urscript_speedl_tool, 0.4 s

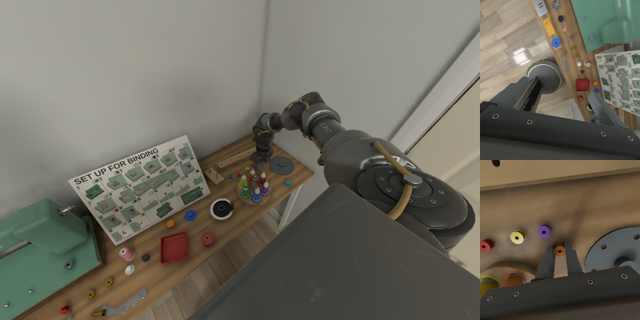R 111 731 629, 0 100 0, 78 0 62, 19. L -425 263 1, 0 100 0, -1 0 100, 110. Base. Camera 745, 0 73 68, 100 0 0

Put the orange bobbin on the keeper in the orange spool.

speedl(in_tool([0.000, -0.002, -0.066, 0.00, 0.00, 0.00]), a=5) # right
rq_move(232) # right
speedl(in_tool([0.000, 0.000, 0.000, 0.00, 0.00, 0.00]), a=5) # left
rq_move(0) # left
set_base([0.000, 0.000, 0.000])
